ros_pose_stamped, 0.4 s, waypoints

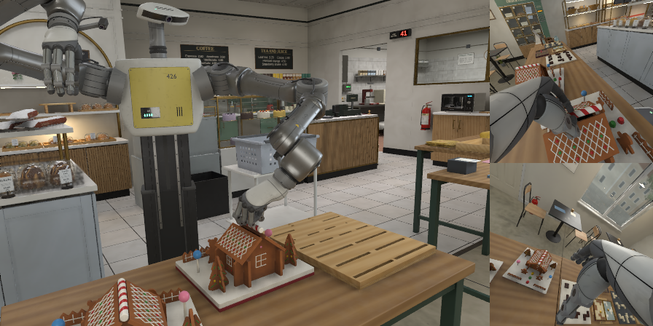R 603 -200 1323, 0 0 -100, 100 0 0, 104, tips 9 -10 133, 25 112 135, 7 113 135, -11 113 131. L 603 195 958, -40 -14 -91, -33 94 0, 0, tips 18 -39 122, 19 -63 123, 7 -48 69, -11 -45 62. Base. Camera 1492 -14 1298, -96 22 -19, 23 97 -4
right_pose: {position: {x: 0.6026, y: -0.2001, z: 1.3228}, orientation: {x: -0.707, y: -0.707, z: 0.001, w: 0.000}}
right_gripper: {position: 0.1037}
right_thumb: {thumb_x: 0.0088, thumb_y: -0.0100, thumb_z: 0.1331}
right_index: {index_x: 0.0249, index_y: 0.1122, index_z: 0.1349}
right_middle: {middle_x: 0.0065, middle_y: 0.1127, middle_z: 0.1353}
right_ring: {ring_x: -0.0114, ring_y: 0.1131, ring_z: 0.1313}
left_pose: {position: {x: 0.6031, y: 0.1952, z: 0.9575}, orientation: {x: 0.164, y: -0.963, z: 0.035, w: 0.212}}
left_gripper: {position: 0.0002}
left_thumb: {thumb_x: 0.0178, thumb_y: -0.0390, thumb_z: 0.1222}
left_index: {index_x: 0.0190, index_y: -0.0625, index_z: 0.1234}
left_middle: {middle_x: 0.0072, middle_y: -0.0484, middle_z: 0.0693}
left_ring: {ring_x: -0.0106, ring_y: -0.0455, ring_z: 0.0622}
base: {forward: 0.0000, left: 0.0000, turn_left: 0.000}

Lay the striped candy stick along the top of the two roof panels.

right_pose: {position: {x: 0.6027, y: -0.2003, z: 1.3228}, orientation: {x: -0.707, y: -0.707, z: 0.001, w: 0.000}}
left_pose: {position: {x: 0.6030, y: 0.1970, z: 0.9575}, orientation: {x: 0.164, y: -0.963, z: 0.035, w: 0.212}}
left_gripper: {position: 0.0000}
left_thumb: {thumb_x: 0.0178, thumb_y: -0.0438, thumb_z: 0.1209}
left_index: {index_x: 0.0189, index_y: -0.0587, index_z: 0.1217}
left_ring: {ring_x: -0.0106, ring_y: -0.0456, ring_z: 0.0622}
base: {forward: 0.0000, left: -0.0001, turn_left: 0.000}
